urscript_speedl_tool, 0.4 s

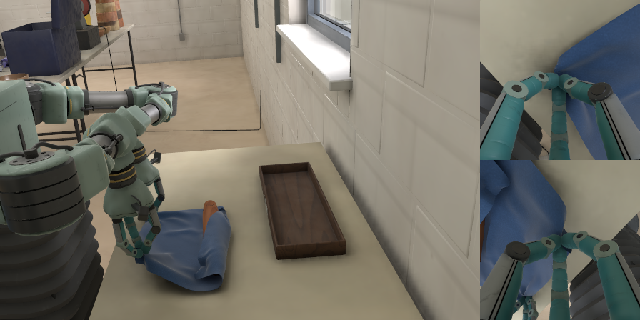R -230 519 825, 10 99 1, -99 10 -3, 0, tips 0 -6 146, 9 5 146, -5 3 147. L -264 576 1077, 10 99 1, 99 -10 13, 1, tips 0 5 147, 8 -4 146, -8 -6 147. Base. Camera 596, -2 38 92, 100 6 0

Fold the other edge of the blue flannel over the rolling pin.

speedl(in_tool([0.000, 0.000, 0.000, 0.00, 0.00, 0.00]), a=5) # right
rq_move(212) # right
set_thumb([0.000, 0.000, 0.000]) # right
set_index([0.000, 0.000, 0.000]) # right
set_middle([0.000, 0.000, 0.000]) # right
speedl(in_tool([0.003, 0.001, -0.005, 0.00, 0.00, 0.00]), a=5) # left
rq_move(183) # left
set_thumb([0.000, 0.104, 0.029]) # left
set_index([0.093, -0.056, 0.041]) # left
set_middle([-0.096, -0.055, 0.043]) # left
set_base([0.000, 0.000, 0.000])
